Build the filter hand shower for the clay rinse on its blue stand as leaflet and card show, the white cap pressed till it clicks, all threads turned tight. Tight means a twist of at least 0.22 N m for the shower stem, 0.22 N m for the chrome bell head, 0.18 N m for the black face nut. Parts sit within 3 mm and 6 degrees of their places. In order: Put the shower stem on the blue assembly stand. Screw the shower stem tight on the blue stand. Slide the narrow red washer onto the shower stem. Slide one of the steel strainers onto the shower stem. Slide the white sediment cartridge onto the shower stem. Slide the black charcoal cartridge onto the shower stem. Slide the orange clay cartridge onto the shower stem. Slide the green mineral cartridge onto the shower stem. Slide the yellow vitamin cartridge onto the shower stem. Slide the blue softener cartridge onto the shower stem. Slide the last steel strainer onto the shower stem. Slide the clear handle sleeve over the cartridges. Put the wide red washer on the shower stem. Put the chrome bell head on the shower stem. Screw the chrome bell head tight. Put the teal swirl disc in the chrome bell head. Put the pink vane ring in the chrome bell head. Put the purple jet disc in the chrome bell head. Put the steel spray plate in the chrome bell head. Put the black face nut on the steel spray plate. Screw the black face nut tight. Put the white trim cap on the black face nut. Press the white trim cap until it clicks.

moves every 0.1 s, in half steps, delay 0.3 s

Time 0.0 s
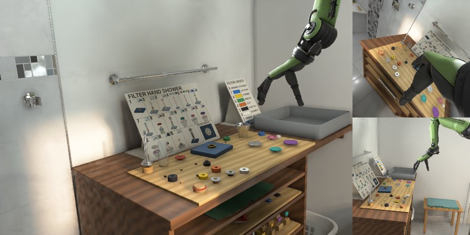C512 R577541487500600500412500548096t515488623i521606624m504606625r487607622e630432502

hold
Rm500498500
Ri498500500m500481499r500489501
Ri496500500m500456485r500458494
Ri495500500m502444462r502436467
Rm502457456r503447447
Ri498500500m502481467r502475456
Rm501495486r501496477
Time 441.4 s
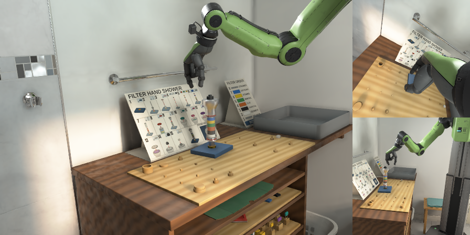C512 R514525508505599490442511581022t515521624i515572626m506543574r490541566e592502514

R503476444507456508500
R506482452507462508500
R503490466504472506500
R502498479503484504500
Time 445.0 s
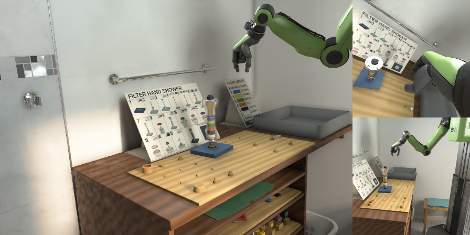C512 R566521569500600500448500585022t515521624i515572626m506543574r490541566e642508538

R564592538500520500500
R565594536500518500500
R565594536500514500500
R563594535500510500500
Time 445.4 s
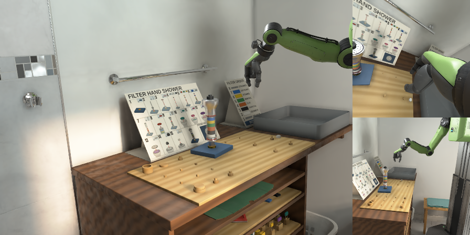C512 R579539577500600500463500593022t515521624i515572626m506543574r490541566e657509540

R562594537500506500500
R562596537
R562596537
R561594534502496501500
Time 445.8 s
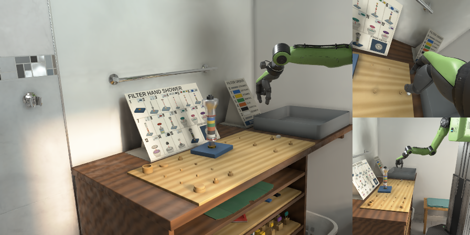C512 R592559585500600500472500596022t515521624i515572626m506543574r490541566e670509541

R554584531502492501500
R545574526502492501500
R531554518500494500500
R519534511500496500500
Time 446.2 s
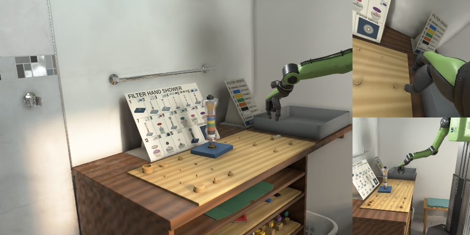C512 R603577591500600500471501596022t515521624i515572626m506543574r490541566e677508540

R506514505
hold
R500498500
hold
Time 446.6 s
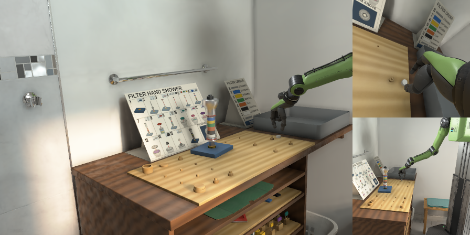C512 R610589595500600500467500594022t515521624i515572626m506543574r490541566e677509539

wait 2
R500514500500494500500
R502528501500490500500
R502538501500490500500
R499536502500490500500
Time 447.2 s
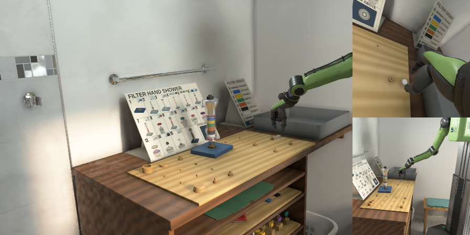C512 R610589595500600500467500594022t515521624i515572626m506543574r490541566e677509539

R500530500500492500500
R500518500
R502508501500498500500
hold
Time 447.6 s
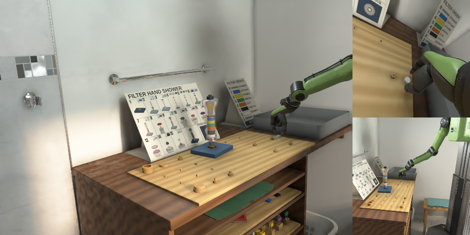C512 R611596596500600500460500592022t515521624i515572626m506543574r490541566e674510538

hold
Rt500503501i499495500
Rt500504501
R501504498t500504500i500494500
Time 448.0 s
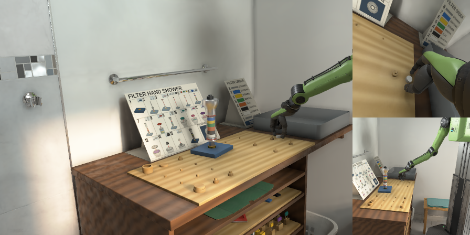C512 R611598596500600500458500591021t515521624i515571626m506543574r490541566e672510538

Rt500506500i500493500
Rt500506499i501492499
Rt500505500i501491499
Rt500505500i501490499
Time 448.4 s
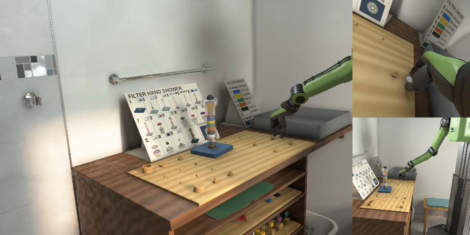C512 R610598596500600500458500591017t515525625i515569626m506543574r490541566e672510538

hold
Rt500504500i501491499
Rt500502499i501493498
Rt501506498i502489497m500500498r500500498
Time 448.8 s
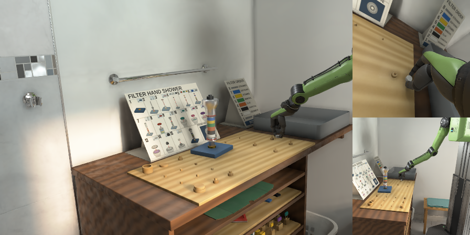C512 R610598596500600500458500591009t515530624i515565626m506543574r490541566e672510538

Rt501507498m500500497r500500497
R502502496t501509498i502489497
R498490495498502499500t500508498m500500497r500500497
R488474492500504500500m500500497r500500497
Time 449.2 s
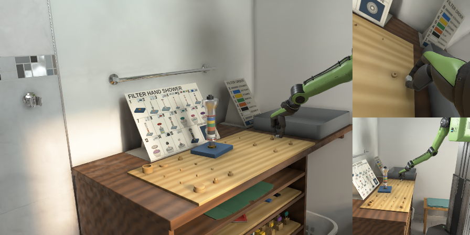C512 R610598596500600500458500591007t515531624i515563626m506544573r490541565e672510538

R463450484m500500497
R439432475t501508498i501492498m500500497r500500497
R420424467500498500500
R413424464500494500500m500500497r500501498
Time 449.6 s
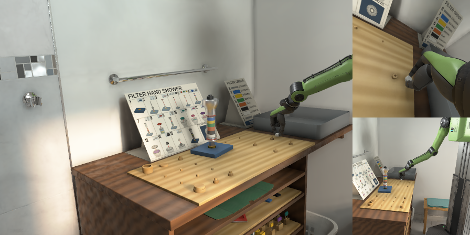C512 R609595595500600500460500591006t515531625i516561626m507544569r490541561e673510538

R411428463500490500500
R410428465500488500500
R410428465500486500500
R411428463500484500500t502509497m500501499r500501499
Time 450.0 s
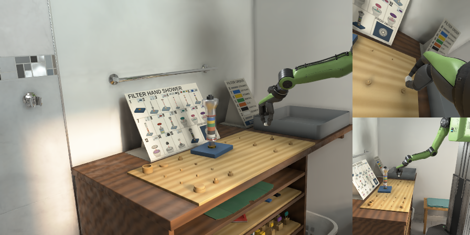C512 R593579589500600500457500590006t515531625i516561626m507544566r490541558e670511538

R409430462500482500500
R409432462500480500500
R407432463500480500500
R408432464498478499500
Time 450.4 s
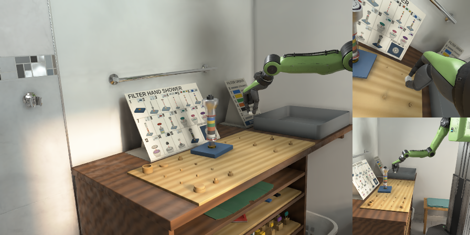C512 R574564582500600500448500585007t516531624i516561626m507544565r490542558e659512536

R407432463500476500500
R409434462500476500500
R415440465500478500500
R424450469500480500500
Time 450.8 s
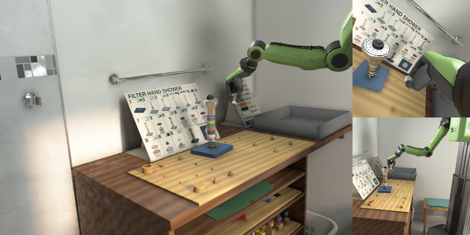C512 R555550574500600500435500576007t516531624i516561626m507545564r490542557e643511533

R443466476499484502500
R461482483499490502500
R482494491
R495496497500498500500
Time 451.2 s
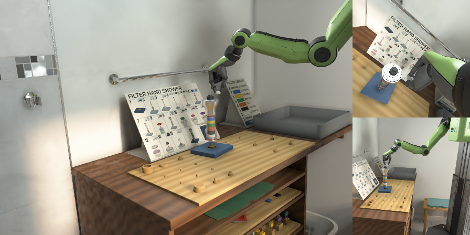C512 R538538567500600500424500565006t516532624i516561626m507545564r490542557e627506529

hold
hold
hold
hold
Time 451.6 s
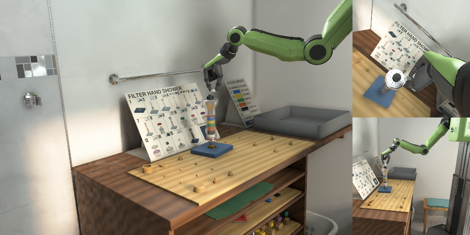C512 R535537566500600500422500563006t516532624i516561626m507545564r490542557e622504528

Rt500508498i501491497
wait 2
Rt499502500
Ri500499500
Rt499498502i500501502m500499510r500498509
Rt499500502
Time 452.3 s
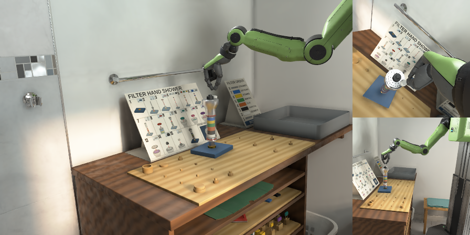C512 R535537566500600500422500563000t516539622i517553624m507545564r490542557e622504528

Ri500500501
Rt500504500i500497500
R500500500t500505500
Rt500504499i500497499
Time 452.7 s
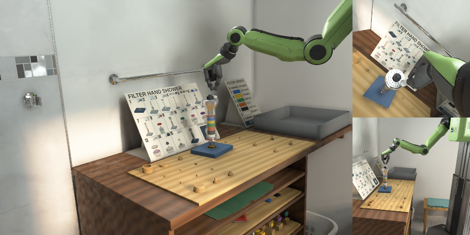C512 R535537566500600500422500563000t515537624i517554625m507543572r490540564e622504528

Rt500508497i501492497m500500497r500500497
Rt501507498i501493498
R501502498t501499499i500502500m500500498r500500499
R502506496502498501500t500488500i499513500m500500502r500500502
